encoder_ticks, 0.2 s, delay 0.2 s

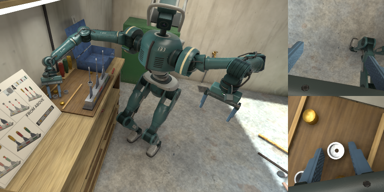R joints 93 54 -120 63 -43 53 -72, 573 -377 789, 24 44 -87, 87 -49 -1, 44. L joints 26 113 -11 108 115 -98 12, 310 471 1043, 0 0 -100, 0 -100 0, 110. Torso joints 311. Base. Camera 937 474 1481, -68 -40 -61, -59 80 13
3103,2666,681,2760,1555,2650,1228,44,2341,3329,1923,3275,3352,927,2189,110,311,0,0,2048

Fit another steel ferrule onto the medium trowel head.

3103,2666,681,2760,1555,2650,1228,0,2340,3329,1923,3275,3352,927,2189,110,311,0,0,2048
